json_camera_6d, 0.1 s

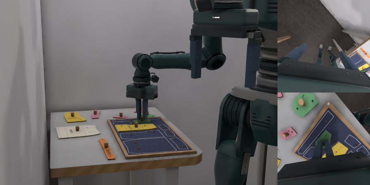R 12 90 1434, 0 98 21, 91 8 -40, 11. L 153 -31 698, 0 98 21, -67 -16 73, 110. Base. Camera 423, 0 -98 -21
{"right": {"position": [0.012, 0.090, 1.434], "rotation": [0.409, -0.191, 0.892, 0.912, 0.084, -0.401], "gripper": 0.011}, "left": {"position": [0.153, -0.031, 0.698], "rotation": [-0.744, 0.138, -0.654, -0.669, -0.159, 0.726], "gripper": 0.110}, "base": [0.000, 0.000, 0.000]}

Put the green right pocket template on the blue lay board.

{"right": {"position": [0.012, 0.091, 1.434], "rotation": [0.409, -0.190, 0.892, 0.912, 0.083, -0.401], "gripper": 0.030}, "left": {"position": [0.153, -0.031, 0.698], "rotation": [-0.744, 0.138, -0.654, -0.668, -0.159, 0.727], "gripper": 0.110}, "base": [0.000, 0.000, 0.000]}
